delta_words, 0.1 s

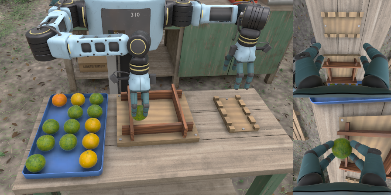R -9 545 581, 1 97 -22, -10 22 97, 36, tips 19 -26 130, 19 26 131, -19 26 131, -19 -26 130. L 339 492 711, 0 100 0, 10 0 -99, 100, tips 19 58 131, 19 -58 131, -19 -58 131, -19 58 131. Base. Camera 692, 2 65 76, 100 -3 0

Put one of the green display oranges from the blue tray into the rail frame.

R right 65 down 1 away 36 tipnear 3 tipright 1 close 15t500507498i500487497m500487497r500512497 L right 0 close 1t500499500i500500500m500500500r500500500 B500500500
